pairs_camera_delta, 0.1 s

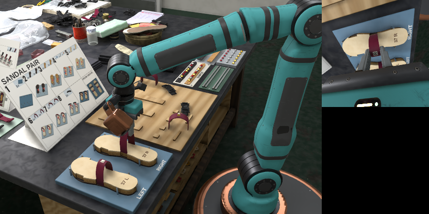R -115 78 1122, 1 83 55, 89 24 -38, 25. Camera 805, -1 -83 -55

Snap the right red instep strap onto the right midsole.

position x=+0 y=+11 z=+8 grip=-25
